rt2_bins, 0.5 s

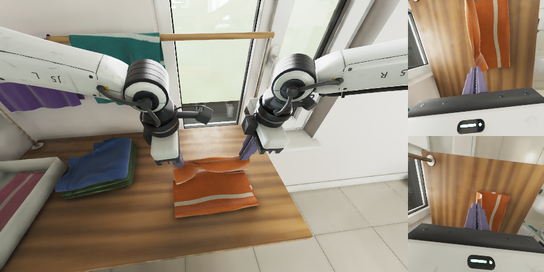R 460 -122 113, 20 10 -97, -97 -11 -21, 3. L 436 73 113, 22 -5 -97, -97 -12 -22, 3. Base. Head 0 42. Camera 153 0 466, 74 0 -67, 0 -100 0

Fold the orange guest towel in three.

0 97 124 105 130 113 128 255 95 124 106 130 114 129 255 128 128 128 128 128
